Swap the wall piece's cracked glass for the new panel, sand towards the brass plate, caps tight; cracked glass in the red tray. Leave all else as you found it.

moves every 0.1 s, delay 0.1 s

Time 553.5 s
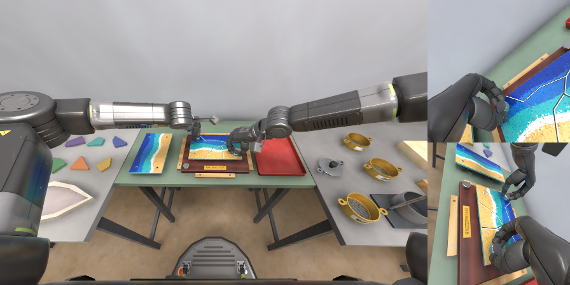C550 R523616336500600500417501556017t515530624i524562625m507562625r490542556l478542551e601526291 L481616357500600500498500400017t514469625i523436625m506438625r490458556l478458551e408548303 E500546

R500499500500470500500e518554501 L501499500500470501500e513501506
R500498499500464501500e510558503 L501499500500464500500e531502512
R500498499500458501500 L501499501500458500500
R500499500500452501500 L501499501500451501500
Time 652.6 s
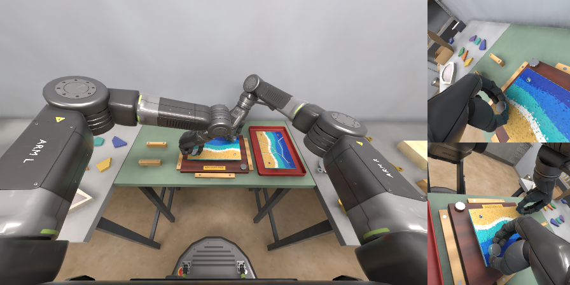C550 R523616356500600500423500436023t515527624i524564626m507566626r490540566l478539559e573564307 L480616336500600499596499471023t515472625i524435626m506433625r490459566l478460559e433545310 E500546

R500498498500503500500t500499500i500498500 L500499498501504501500t500501500i500502500m500504501
R500499499500510500500m500494500 L500499499501510500500m500505500e498494499
R501499499500519500500t500506499i499496498m500498499 L500499499500519499500t500495499i499505499m500501500
R501499499500534500500t501513497i499492498m499496498r500501498l501500498 L500499499500534500500t500487497i499508498m500503498r500500499l501500499
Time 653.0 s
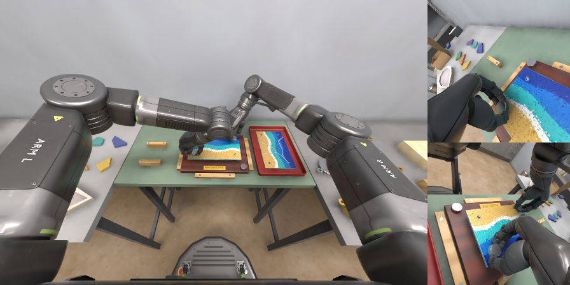C550 R523616356501600500418501443020t515526625i524562626m507561626r490540566l478539559e576565307 L480616336500600500593500462021t515472625i524437626m506437626r490459566l478460559e433544310 E500546

R501499499501547500500t502519495i498489497m499494496r500500497e549502481 L500499499500547500500t501484496i499509498m500504498r500500497l501500497e472487492
R501499499501554500500t503519494m499492496l501500497 L500499499500553500500m500504498
R501498499501555501500i498488496r500500497 L499498499500554500500t501484495i498509497m500506497r500500497
R500498499501551501500t504517495m500491496r500500497l501500498 L499498499500550500500t501482495i498510497m500507497r500500497l500500498e460491484
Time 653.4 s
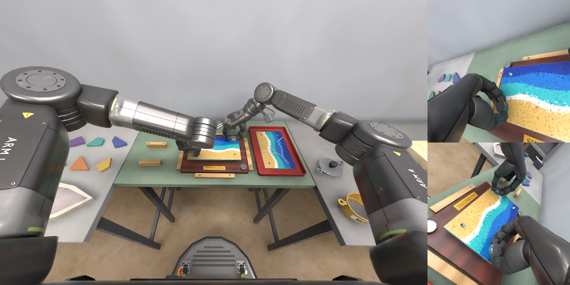C550 R523617357502600500400502501016t513530624i524561626m506561625r490540563l479539557e592566301 L480617336500600499553500415017t515470625i524438626m506437625r490459563l479460557e422539307 E500546

R500498498501546501500r500500497l500500498 L499498499500545499500t501481494i498510496l500500498
R500499498501543501500r500500497l500500498 L499498499500542499500r500500497l500499498e464495482
R500499498500541501500 L499498500501541499500r500499497l501499498
R499498498500541500500r500501497l500501498 L500498500501540500500e472495483
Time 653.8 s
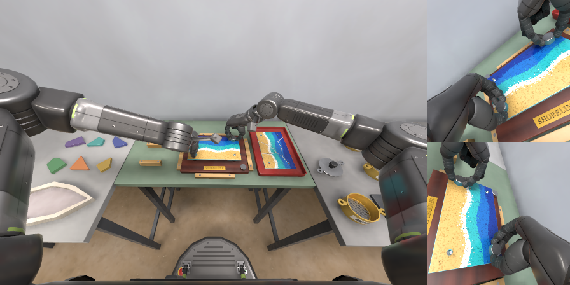C550 R523617357501600500419501559016t513530624i525561626m506561625r490540560l479539554e603562295 L480617336500600499494499400017t515469625i524439626m506437625r490459560l479460554e408537301 E500546

R499498498500541500500 L500498500500540499500t502482494i498510497r500499497l500499498
R499499498501541500500 L500498500500540499500
R500499498501541500500t505517495i497488496r499501498l500501498 L500498499500541499500t502484495i498508497m500506497l500500498e495480490
R499498498501537500500 L500498499500536500500t502483494i498509497m499507497r499499499l500499499
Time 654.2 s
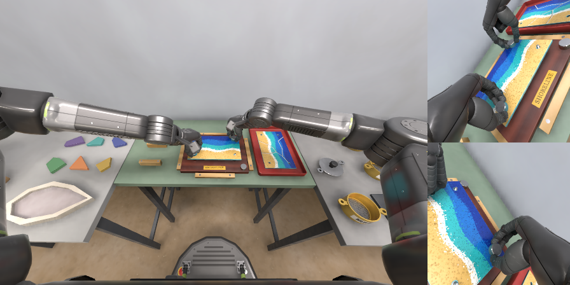C550 R523616357500600500462500592016t513530624i525560626m506561625r490541558l479540553e602560295 L480617336500600499442499418016t515469625i524439626m506437625r490458557l478459552e398535295 E500546

R499498498501531500500 L500498500500530500500t502482494i498510497
R499498498500526500500t505517495r500502499l500501499 L501498500501525499500e500497499
R499498498500524499500 L501497500501523499500t501487496i498508498m500505498r500499499e490520500
R499498499500524499500 L501498500500524499500t500485496e482539500
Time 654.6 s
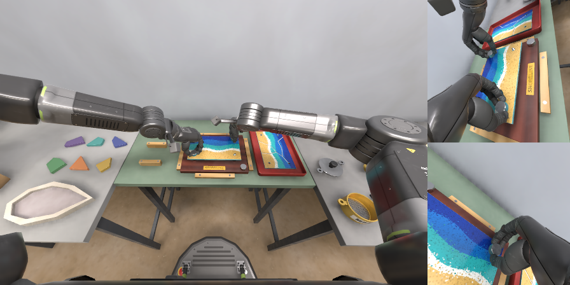C550 R523616357500600500502500600016t514530624i525561626m506561625r490542556l478542551e596561299 L480617336500600500415499447016t516470624i524439626m505438624r490458556l478458551e400528293 E500546

R499498499500528499500e487500507 L501498500500529500500t500483495i498509497m501505498e483551501
R499498499500534500500 L501498499500534500500t500481494m500506498e488557502
R499499499500539499500 L500498499500539500500t500480494e499553506
R499498499500545499500 L500498500500545499500t500481494
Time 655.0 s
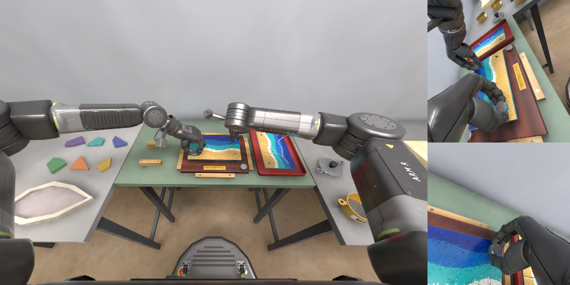C550 R523616357500600500541500591016t515530624i525561626m506561625r490543556l478542551e588562303 L480616336499600500401499485017t516470625i524439626m506438625r490457556l478458551e394545294 E500546

R499498498500549500500e455502513 L501498500500550499500t500481494
R499498498501537500500 L501497499500537499500
R499498499501518499500e481494505 L501497499500519500500
hold
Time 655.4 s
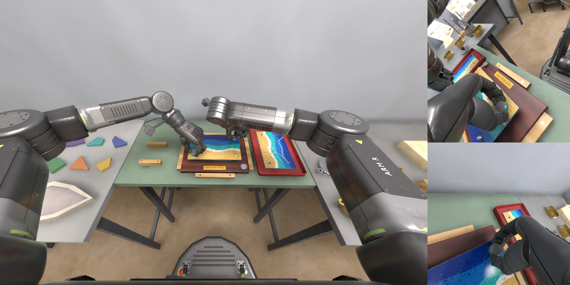C550 R523616356500600501582500557016t514530624i525561626m506561625r490543556l478542551e574563307 L480617336501600500407501537017t516469625i524438626m505438625r490457556l478458551e401556298 E500546

hold
Rt505517495i497487495
R499498499500499500500t503509498i498492498m500495498 L501498499500499500500t499490497i499506498m500503498
R499498499500497500500t500501500i500499500m500499500 L501498499500497500500t500499500i500501500m500501500
R499498499500493500500t500499500i500501500m500501500e504489500 L501498499500493500500t500501500i500499500m500499500
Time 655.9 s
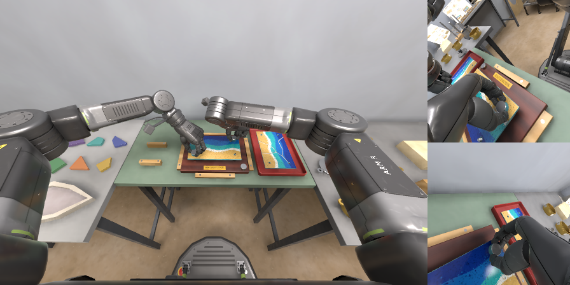C550 R523616356501600501583499556016t515529624i524561626m506561625r490543556l478542551e573562308 L480616336500600500408500539017t516470625i524438626m505438625r490457556l478458551e401556299 E500546

R500499499500487500500t500498500i500501500m500501500 L501498499500487501500t500501500i500498500m500498500
R500499499500476500500i500502499m500502499e519487496 L500499499500476501500t500501500i500498500m500497500
R500499499499461500500t500497500i500502500m500502500 L500500499500462501500t500502500i500497500m500497500
R500498498499454500500t500494500i499509499m500507499r500499502l500499501 L500499499500455500500t500505499i499493499m500494500r500501502l500501501e482473486
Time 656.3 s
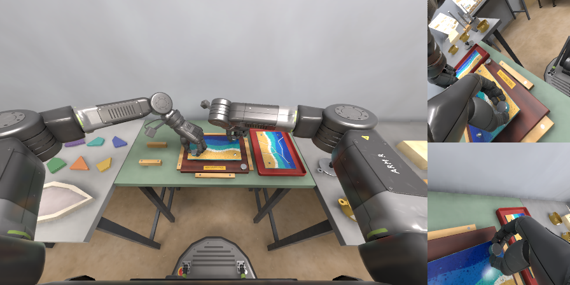C550 R523617357501600501572499570021t514527624i525564627m506564626r490543556l478542551e577559307 L480616336500600500402500522022t516473625i524436626m505436625r490457556l478458551e398555297 E500546

R501498498500458500500t500496500i499507499m500508499r500498506l501498505 L501499498500458500500t499504499m500496500r500502506l501502505
R501499499500466500500t501499500i499505499r500499505l500498504 L501498498500465500500i499496499m501497500r500501505l500502503
R501500500500470500500i500501500m500501500r500499503l501498506 L501499499500469500500i500499500r500501503l501502505e502472497
R501499500500470501500i500499500r500498504 L500499499500470499500r500500502l500500503e506471499
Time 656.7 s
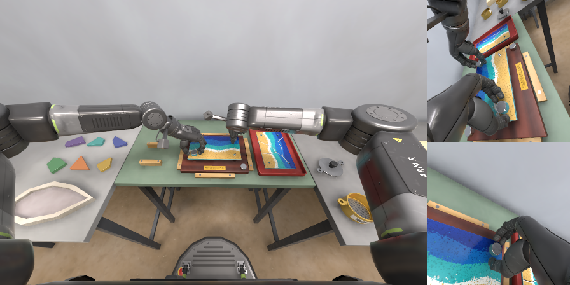C550 R523616357501600500524499597033t514523624i524571625m506571625r490541560l478540554e590557303 L480617337499600500406499467032t516476624i524430625m506431625r490459560l478460555e393545293 E500546

R501499499500469501500l501499504 L500499498500470499500r500500502
R501498499500470501500 L500499498500469500500r500500502l500500502
R500498499500469500500r500500502 L501498499500468500500r500500502
R500499499500466500500 L501498500500465500500r500500502
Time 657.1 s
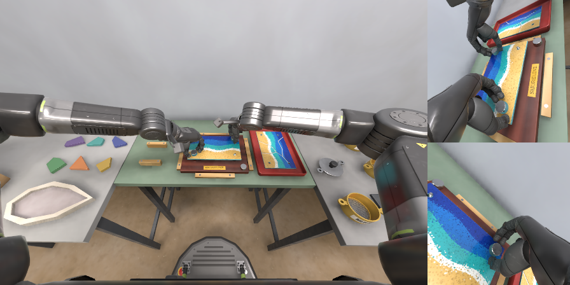C550 R523616357501600500483500598031t515524624i524570625m506570625r490539564l479539559e598556298 L480617336500600499426499433032t515477624i524430625m506430625r490459563l478460558e395537293 E500546

R500499499500462500500 L500499500500461500500r500500502l501500501
R501499499500459501500r500501501 L501499500501458500500e521506516
R501498500500460501500 L501499500501459500500l501501501
R501498500500461501500 L501499499500460501500r500501501
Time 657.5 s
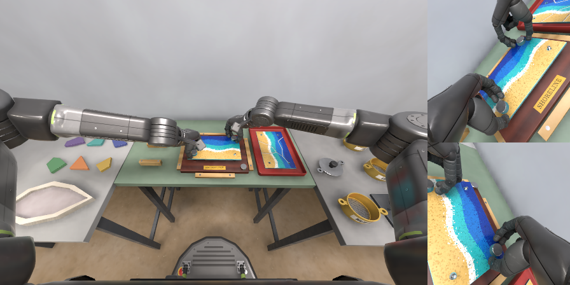C550 R523617356501600500437501578031t515524624i524570625m506570625r490540565l479539559e603556295 L480616336500600499468500405032t515477624i524430625m506430625r490459565l479460559e399541297 E500546

R500499500500460500500 L500499499500460501500e532502518
R499499499500456500500e485529507 L499499499500457501500
R499498499500453500500e476534511 L500499499500454500500e540505518
R500502497499449500500 L499502498499450500500
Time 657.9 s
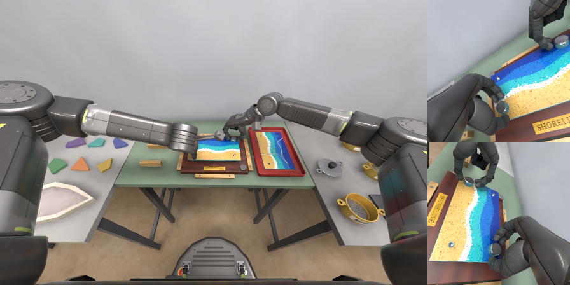C549 R523617357501600501406501534031t515524624i524570625m506570625r490540566l479539559e600562297 L480617337500600501523501403032t515477624i524430625m506430625r490460566l479461560e411544304 E500546

R499497499500446500500 L500498499499446501500e542507514
R499499499500444500500 L499500498499444501500e545494511
R499498499500446500500 L500499498499446501500e544490508
R499498498500463499500 L500499498500463501500
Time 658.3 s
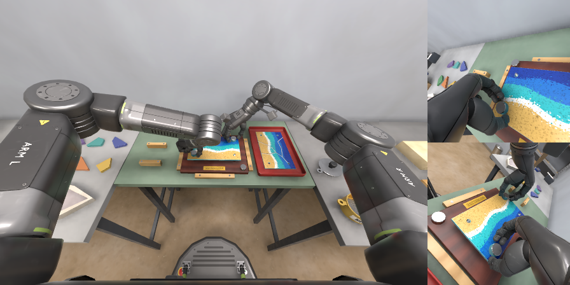C550 R523617357500600501407500464031t515524624i524570625m506570625r490540566l479539559e584567304 L480617336500600500581500441032t515477624i524430625m506430625r490460566l479461560e427545309 E500546

R499497498500483499500 L500498498500483500500
hold
hold
hold
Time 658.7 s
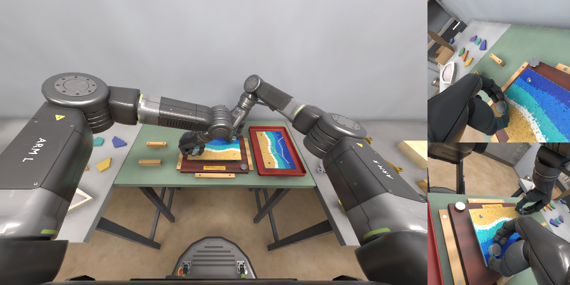C550 R523616356500600500424500436031t515524624i524570625m506570625r490540566l479539559e574566307 L480616336500600500596500471032t515477624i524430625m506430625r490460566l479461560e433543310 E500546

Rt500505500i500495500m500496500 Lt500496500i500505500m500504500
hold
Ri500495500m500496500 Li500505500m500504500
Rt500501500i500495500m500496500 L500499499499501500500t500497500i500505500m500504500
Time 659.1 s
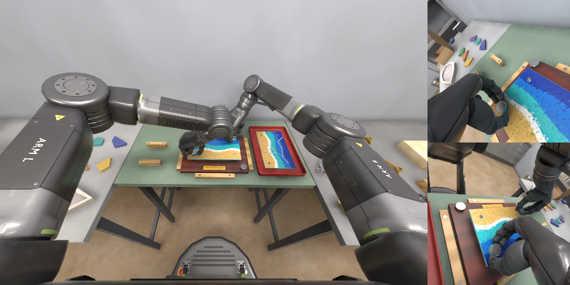C550 R523616356500600500423500436025t515527624i524566625m506567625r490540566l479539559e573566307 L480616336500600500596500471026t515474624i524433625m506433625r490460566l479461560e433543310 E500546

R500499498500501499500t500499500i500495500m500496500 Lt500497500i500505500m500504500
R500499499500504500500i500495500m500496500 L500499499500504500500i500505500m500504500
R500499499500510500500i500500499m500496501 L500499499500510500500t499500500i500500499m500499500
R500499499501519500500i500501500m500496500 L500499499500519500500t500495499i499504499m500502499r500500499l500499499e493493498
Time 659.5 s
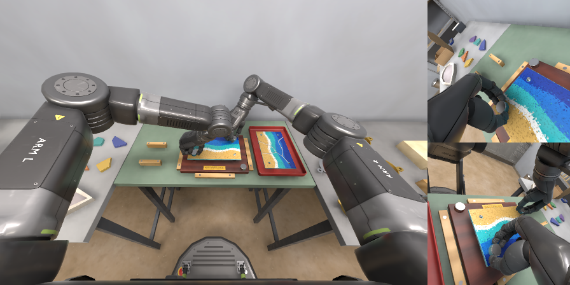C550 R523616356501600500422501437021t515527625i524562626m506563625r490540566l479539559e574566307 L480616336500600499595500469020t516472624i524437626m506436625r490460566l479461560e433543310 E500546

R501499499501534500500t500502500i500498500m500500499 L500499499500534500500t501488497i499506498m500505498r500500497l500500498
R501499499501547500500t500508498i499494499m500498498r500500499e549503481 L500499499500547499500t501483495i498509498m499508497l501500497e472485492
R501498499500554500500t501515496i499491497m500494497r500500497l500500498 L500498499500553499500t500490497i499506498m500505498r500500497l501500497
R500498499500554501500t502518495i498490497m500491497l501500497 L499498499501554499500t500488497i499507498m500506498r500500497
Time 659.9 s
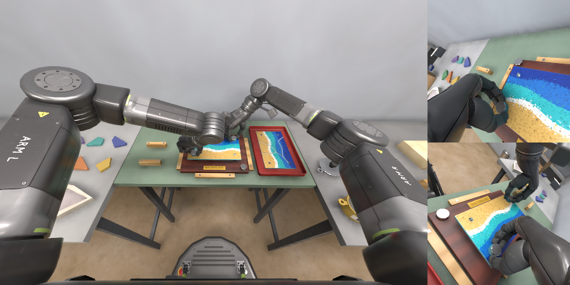C550 R523617356502600501404502473020t515528624i524562626m506563625r490540566l479539559e587567302 L480617336500600499574500433018t516470624i524438625m506437625r490460564l479461558e427539308 E500546

R500498499501551501500t503516496i498490497r500500497e534490482 L499498499501550500500t500487496i499508497m500507497r500500497l500500497e460492484
R500498499501546501500r500500497l501501497 L499498499501545500500t500485495r500500497
R500498498501543501500 L500498499500542500500r500500497l500500498e465494483
R500498498501542501500m499491496r500500497l500500498 L500498499500542499500r500499497l500499498
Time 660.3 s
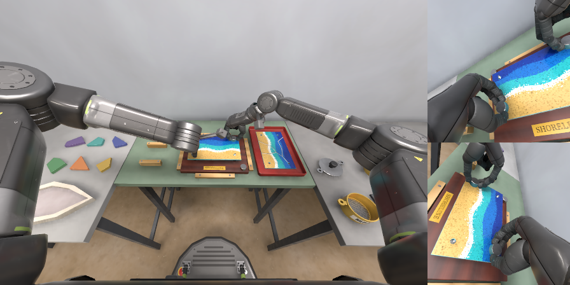C550 R523617357502600500409501540017t514530624i524561626m507562625r490540562l479539556e601564296 L480617336499600500515500401018t516470624i524438625m506437625r490460560l479461555e412536303 E500546

R499498498501542500500t503515495r500500497l500500498e502498499 L499498499500542499500e470496482
R499498499500543500500 L499498499500542499500
R500498499500544500500 L499498499500543500500t500486496r500499499l500499499
R500498499501544500500r499501498l500501498 L500499499500543500500e498477491
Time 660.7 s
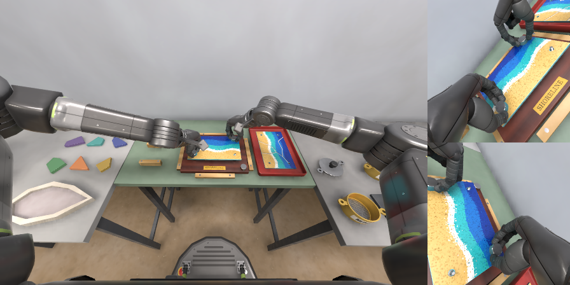C550 R523617356501600500445500583016t514530624i524561626m506562625r491540559l479539553e603563294 L480617336500600499459499409017t516470624i524438625m506437625r490459558l479460553e400534296 E500546

R500498499501537499500 L500498499500536499500
R500498499501529499500 L500497500500527499500r499499499l500499499
R500498499500524499500 L500498501500522499500e500500500
R500498499500522499500t503512497m500493497r500502499l500501499 L500498501501522500500e487524500
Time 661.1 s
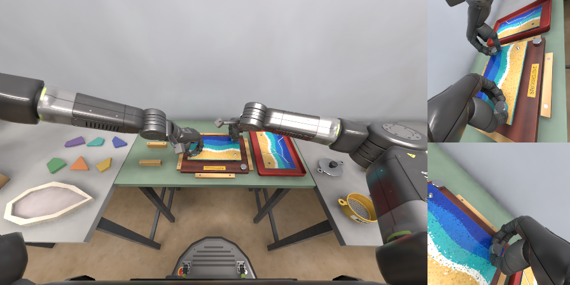C550 R523617356500600500492500600016t514530624i524561626m506562625r490541557l479540552e597565298 L480617336500600499421499439017t516470624i524438625m506437625r490459557l478459552e401526293 E500546

R500498499500522500500i498491497 L500498500500522499500
R500498499500527500500t503513497i498490497m500492497e478500511 L500498500500528500500t498485496r500499499e481552501
R500498499500534500500t503515495i498489496 L501498500500534500500e486560502
R500498499500540499500 L500498500500540499500
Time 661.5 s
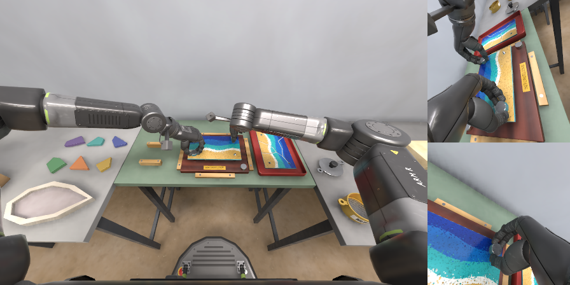C550 R523617357500600500524500597017t515530624i524561626m506562625r490543556l478541551e591565302 L480617336499600500406499467017t517470624i524439625m506438624r490458556l478458551e396538294 E500546

R499498498500547499500e458504514 L499498500500547499500
R499498498500549499500e455492514 L500498500500550499500
R500497498501534499500 L501498499500535499500
L501497499500516500500
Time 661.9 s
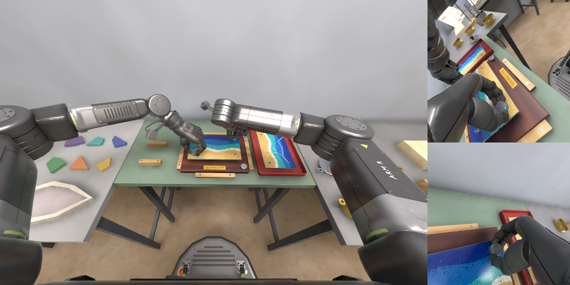C550 R523617356500600500574500567016t515530624i525561626m506562625r490543556l478541551e576565307 L480617336500600500403500526017t517470624i524438625m506438625r490457556l478458551e399553298 E500546

R500497498500503500500 Lt497486495
hold
hold
R500498499500498500500t501507498i499494498m500496498e500493501 L501498499500498500500t498493498i499504499m500503499
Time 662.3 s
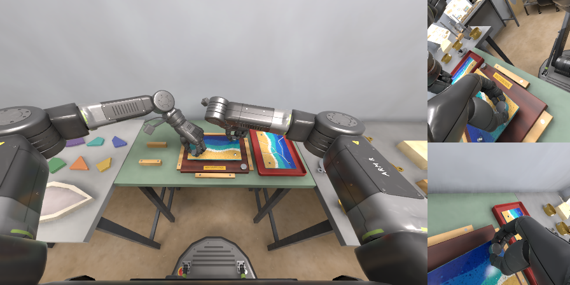C550 R523617356501600500583499556016t515530624i525561626m506562625r490543556l478541551e573564308 L480617336500600500408500539017t517470624i524438625m506438625r490457556l478458551e402555299 E500546

R500498499500496500500t499500500i500499500m500499500e502488501 L501498500500496500500t501500500i500500501m500501500
R500497499500489500500t500499500i500501500m500501500e507485500 L501498500500489500500t500501500i500499500m500499500
R500498499500481500500t500498500i500502500m500502500 L501498500500481501500t500501500i500498500m500498500
R500499499500470500500t500498500i500502500m500502500 L500499499500470501500t499501500i500498499m500497500
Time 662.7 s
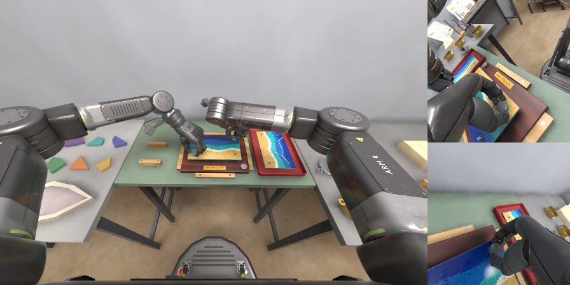C550 R523616356501600501579499561019t515529624i525563626m506563626r490543556l478541551e574561308 L480616336501600500406501533020t517472624i524437626m506437625r490457556l478458551e400554299 E500546

R500499499499460500500t500497500i500502500m500502500 L500499499500460501500t500502500i500497500m500497500e481482486
R501498499499457500500t500496500i499507499m500506499r500500503l500499503 L500499498500457500500t500504500i500496500m500496500
R502498499500462501500i499506499m500507499r500499504 L501498498500462500500t500503500e492470491
R502499499500466501500m500504500r500498507l501498506 L501499498500467499500t499502500i500497500r500501502l500500502
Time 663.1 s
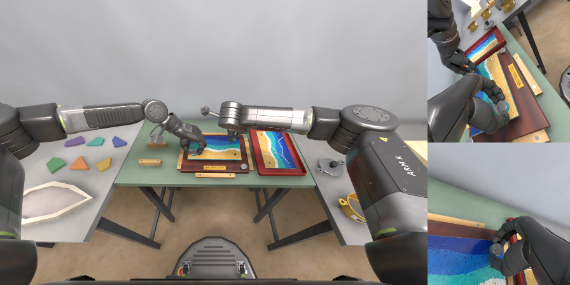C550 R523616356501600500541500591025t515526624i525566626m506566626r490543557l478541551e585558305 L480616336499600500401499485026t517474624i524434625m506433625r490457556l478458551e394548294 E500546

R501499499500468501500l500499504 L501499499500469500500m500498500r500502506l500501504e501481498
R500500499500468500500r500500503l500500502e514500492 L500500498499468500500r500501504l500501503e498498498
R500499499500467500500t500500501r500500502l500500502 L501499499500466500500t499500500r500501507l501502505e495517499
R501498499500465501500r500500502 L500498499500464500500l501501503e496528501
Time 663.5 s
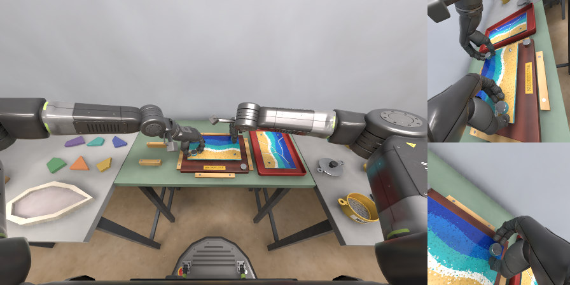C550 R523617357501600500497500600031t515524624i524570625m506571625r490541563l478540557e595558300 L480617336499600499417499445030t516476624i524431625m506431625r490459560l478459554e393541292 E500546

R501498499500464501500 L500498500501463500500r500501505l500500503e501534504
R501498500500463501500r500500502l501500502 L500497501501462500500r500500502l500500502
R501500499500461500500r500499501 L500499500501460500500
R501500499500464500500 L500499500500463500500r500500501l501501502
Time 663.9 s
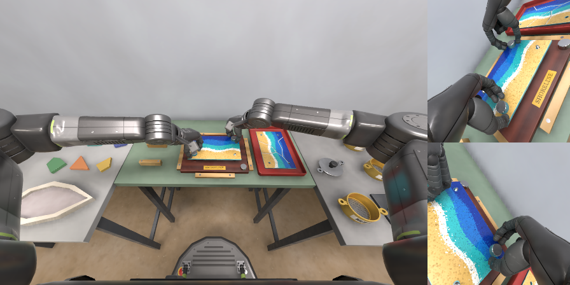C550 R523616357501600500450500587031t515524625i524570625m506571625r490541565l478539558e602557296 L480616336500600499453500412031t515476624i524431625m506430625r490460565l478460558e393552294 E500546

R501499500500476501500 L501499499500476500500
R500498500
R500498499500498500500 L500500499500498501500
hold
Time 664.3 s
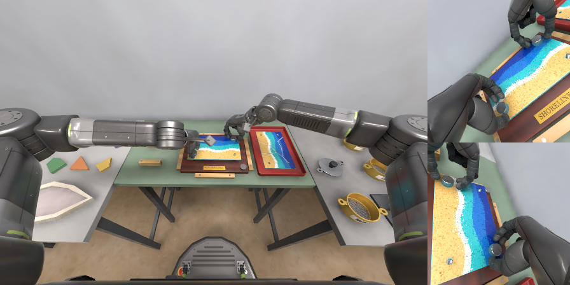C550 R523617357500600500425500566031t515524625i524570625m506571625r490540566l479539560e603558295 L480616337501600500485500401031t515476624i524431625m506430625r490460566l479461560e398554298 E500546

hold
Rt500501500m501499500 Li499501500
Rt500506500i500496500m501495500 Lt500496500i499505500m500504500
hold
Rt500506500i500496501m500494500 L500499499500501500500t500496500i500505500m500504500
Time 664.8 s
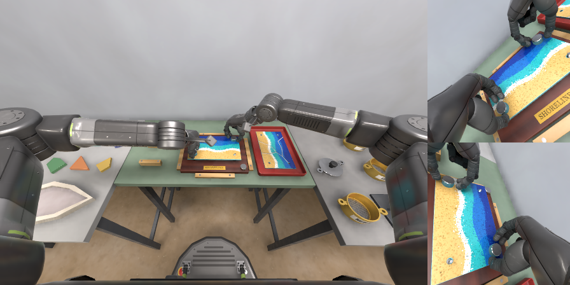C550 R523616357501600500424500565029t515525625i524570625m507569626r490540566l479539560e603557295 L480616337500600500486500401029t515475624i524432625m506431625r490460566l479461560e399554298 E500546

R499499499500501500500t500503500i500496500m500494500 Lt500499500i500505500m500504500
R499499500500502500500t500500499i500495500m500494500 L499499499500502500500t500501500i500505500m500504500
R499499500500504500500i500494499m500499499 L499499499500503500500i500505500m500504500
R500499499500510500500i500495500 L499499499500510500500i500501500m500504500
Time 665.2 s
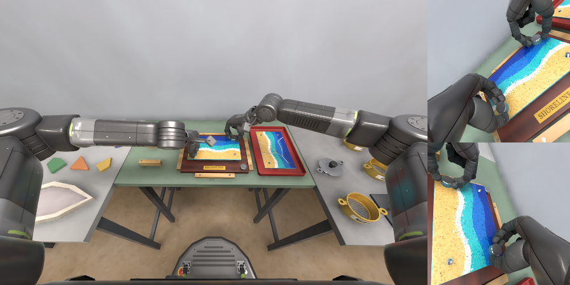C550 R523616357501600500425500566020t515528625i524564625m507563626r490540566l479539560e603557295 L480616337500600500484500401021t515473624i524438626m506436625r490460566l479461560e399554298 E500546

R500499498500517500500t500503500i499500500m499498499 L500499498500517500500t500496499i500503499m500501499
R500499498500524500500t501511498i499497499m499493498r500501499l500500499 L499499498500524500500t501488497i499506498m500504498r500500498l500500498
R500499498500528500500t502517496i498493498m499489497r500500497l500500497e495496504 L500499498500528500500t501480494i498510496m500507496r500500497
R500499499501530500500i499492497 L500499498500531500500t501478493i498513495m500510496l501500497
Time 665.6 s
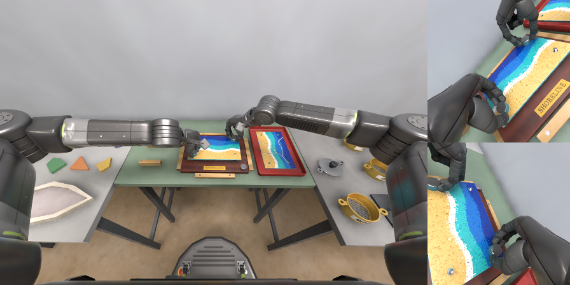C550 R523617357501600500440501580019t514528624i524562626m506563626r490540566l479539559e603557295 L480617336500600499465499406019t516472624i524438626m506438625r490460566l479461559e395554295 E500546

R500499499501530500500t503518495i498491497m500489496r500500497 L500499499500531499500t501480494r500500497l501499497
R500499499500531500500t503520493i498490496m500488495r500500497l501501498 L500499499500530499500r500500497e492493493
R500499499500531500500t502515495i499493497m500491496l501501498 L500499499500530499500i497513496r500500497l501500498
R499499499500530500500r500500497l501501498 L499498499500530500500r500500497l500500498
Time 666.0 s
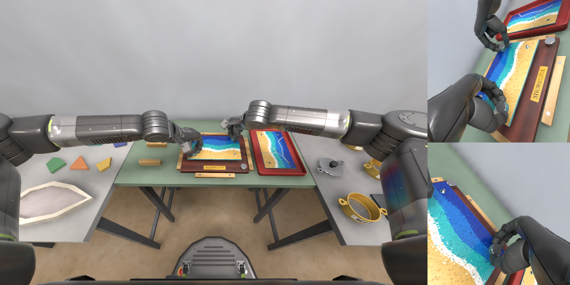C550 R523616357500600500477500597017t515530624i524562625m506562626r490540562l479540556e599557298 L480617336500600499430499428017t516470624i525439625m506438624r490460562l479460556e391552292 E500546

R500499499500530500500t502516495r500500497l500500498 L499499499500531500500
R500498499500530500500t502518495i498492498m500490496l500500498 L500499500501531500500t500483495i498512496m499509497r500499497l500500498
R499498498500531499500t503520494i498491498m499489496r500501497l500500498e475500512 L500499500501531499500t500481494i498513495m499510496l500499498
R499498499500531499500t502515496i498493498m500492497l500501498 L500498499500530499500r500499498
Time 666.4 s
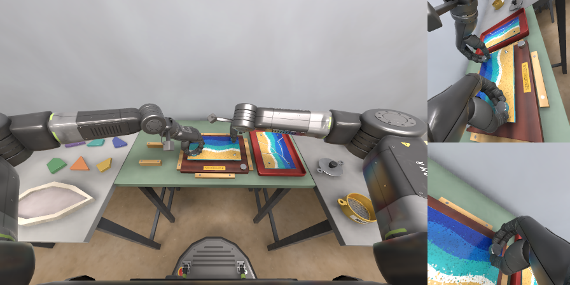C550 R523617357500600500518500598017t514530624i524562625m506561625r490540559l479540554e592558302 L480617336499600500407499462017t517470624i524439626m506439624r490460559l479460554e391552292 E500546

R499498499500530500500t502517495i498491497m499490496 L500498499500530500500t499480493m500508496r500499498
R500498499500530500500t502519494i498490496m500489495r499501499l500501499 L500499499500531500500l500499499
R500498499500530500500t503521492i498489496m499488494 L500499499500531500500e518509513
R500498499500530500500t503518494i498491497m500489496r500502499e473503508 L500498499500531500500r499499499l500499499
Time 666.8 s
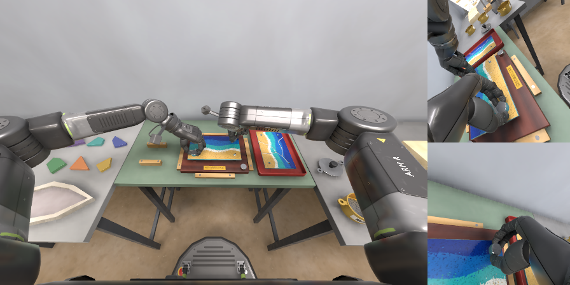C550 R523617357500600500556500583016t514530624i524562625m506562626r490541557l478541552e582560306 L480617336500600500400500502016t517470624i525440625m505439624r490459557l478459552e395557294 E500546

R500498499501528500500t503514496i498493498m500491497l500500499e475498507 L500498499500529500500
R500498499501519499500t503515495i498492497m500491496 L500498499500520500500
hold
Lt496481494i497514495r500499500
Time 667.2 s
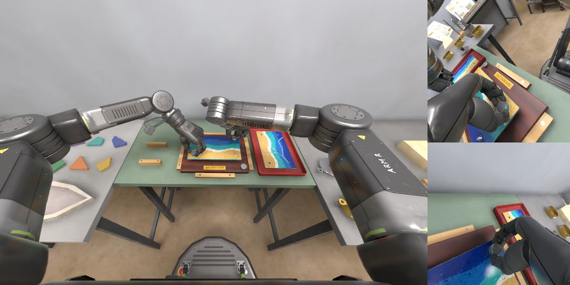C550 R523616356501600501582499557017t514530624i524562625m506562626r490543556l478542551e573559308 L480616336500600499407501538016t519470624i525439626m505439624r490458556l478458551e401559299 E500546

Rt503515496m500491497r499500500
Rt503516495m500491496
L500499499
Lt495481493
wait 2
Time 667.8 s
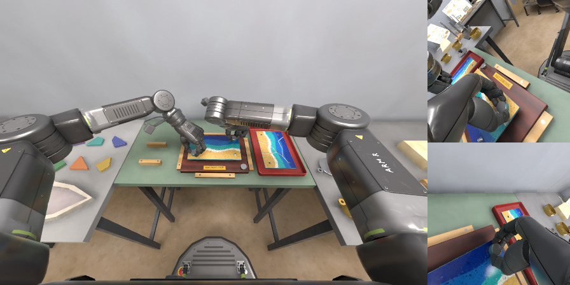C550 R523616356501600501583499556017t514530624i524562625m506562626r490543556l478542551e572560308 L480616336500600500408500539016t518470624i524439626m505439624r490457556l478458551e401559299 E500546

R500498499500499500500t502509498i499495499m500495498 L500498499500499500500t497489497i498507498m500504499
R500498499500496501500t500501500i500499500m500499500 L500498499500496500500t500499500i500501500m500501500
R500498499500489501500t500499500i500501500m500501500 L500498499501489500500t500501500i500499500m500499500
R500498498500481501500t500498500i500502500m500501500 L501498499501482500500t500502500i500499500m500499500
